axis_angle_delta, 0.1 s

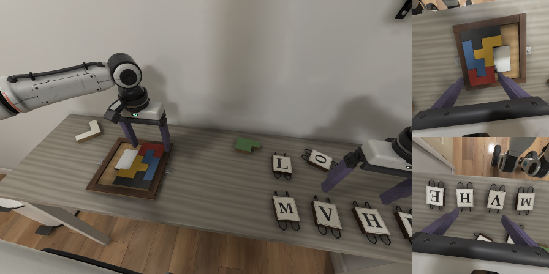R 427 -308 834, 0 0 -100, 0 100 0, 128. L 469 279 810, 0 0 -100, -8 100 0, 101. Base. Camera 147 18 1260, 66 15 -74, 23 -97 0

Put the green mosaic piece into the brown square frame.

right position: 0.0 0.0 0.0
left position: 1.0 -2.5 0.7; rotation: 0.10 -0.44 -0.89 1.1
base: 0.0 0.0 0.0
